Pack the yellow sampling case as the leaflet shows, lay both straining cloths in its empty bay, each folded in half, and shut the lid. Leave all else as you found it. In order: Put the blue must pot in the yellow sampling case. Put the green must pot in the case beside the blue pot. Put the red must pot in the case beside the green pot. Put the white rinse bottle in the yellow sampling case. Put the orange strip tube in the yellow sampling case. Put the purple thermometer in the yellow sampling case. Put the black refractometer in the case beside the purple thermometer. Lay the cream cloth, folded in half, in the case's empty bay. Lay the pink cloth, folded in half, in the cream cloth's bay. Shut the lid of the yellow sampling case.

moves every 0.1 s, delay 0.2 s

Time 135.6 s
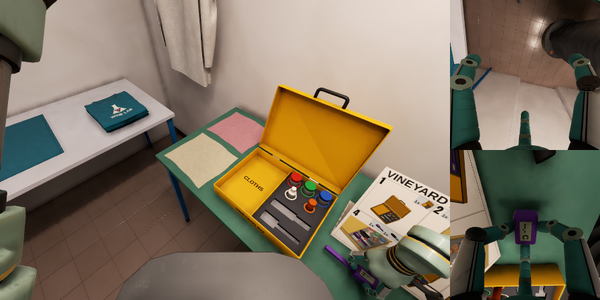C546 R603664279499600501404500471040t500473646i525515646m475514646e646563242 L387531304500600500600500501142t500582647i571459647m429459647e451498304 E500546

R475484516503456502500e497502523
R473487517503456502500
R472488518503456501500
R471490519503457501500
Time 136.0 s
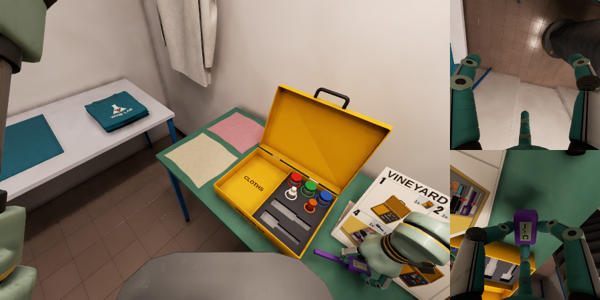C546 R595657284496600503429499430040t500473646i525515646m475514646e645563245 L387531304500600500600500501142t500582647i571459647m429459647e451499304 E500546

R470491519502457501500
R470491520502457501500e489499542
R470492520502456502500
R470492521503456502500
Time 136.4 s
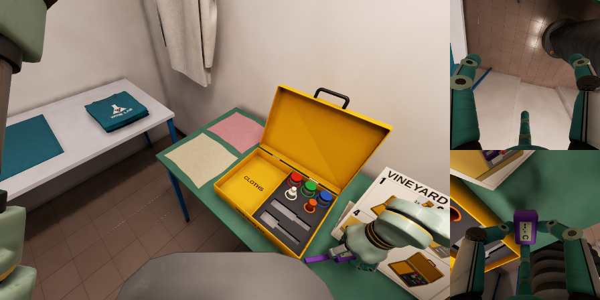C546 R586654291493600503471501404040t500473646i525515646m475514646e643564255 L387531304500600500600500501142t500582647i571459647m429459647e451499304 E500546

R470493521502456502500
R469493521502457502500i482488492
R469494521502457503500
R469495521502457503500
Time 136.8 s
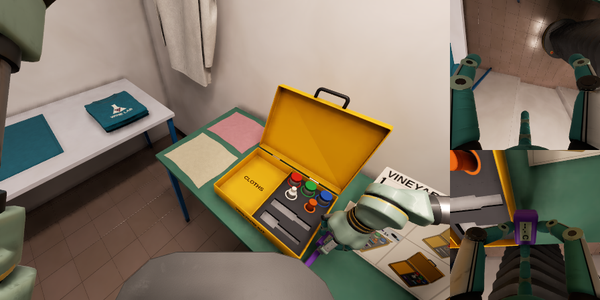C546 R576651298490599501521503402040t500473646i525515646m475514646e639563269 L387531304500600500600500501142t500582647i571459647m429459647e451498303 E500546

R470496521501457503500e474492543
R470496521501456503500e471489544
R469496520501456503500
R469497521501456503500
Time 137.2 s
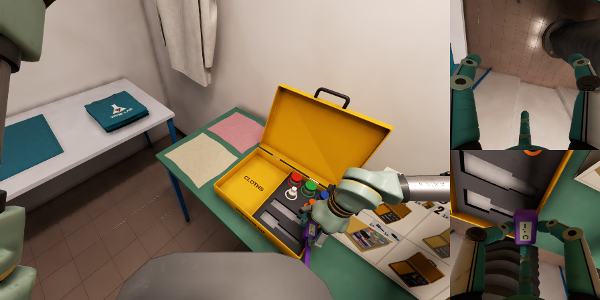C546 R566650305487599497565506424040t500473646i525515646m476514646e632561282 L387531304500600500600500501142t500582647i571459647m429459647e451498303 E500546

R469498521500457502500 L499499498
R470499521500457502500
R470502521500457503500
R471509520500458503500
